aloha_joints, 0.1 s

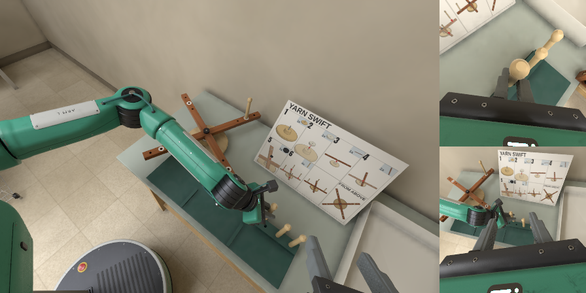R joints 70 36 -20 104 -104 99 3, 637 -230 492, 54 54 -64, 71 -70 0, 56. L joints 82 13 -96 81 -132 51 54, 732 -92 133, 59 -35 -73, -51 -86 0, 14. Torso joints 606. Base. Camera 477 -186 779, 29 50 -82, 89 -46 4
[1.423, 0.221, -1.670, 1.422, -2.296, 0.882, 0.942, 0.12, 1.224, 0.633, -0.349, 1.807, -1.814, 1.722, 0.055, 0.50, 0.606, 0.000, 0.000, 0.000]

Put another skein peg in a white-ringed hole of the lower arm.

[1.451, 0.328, -1.661, 1.520, -2.288, 0.917, 0.964, 0.00, 1.223, 0.633, -0.349, 1.808, -1.815, 1.722, 0.055, 0.51, 0.606, 0.000, 0.000, 0.000]
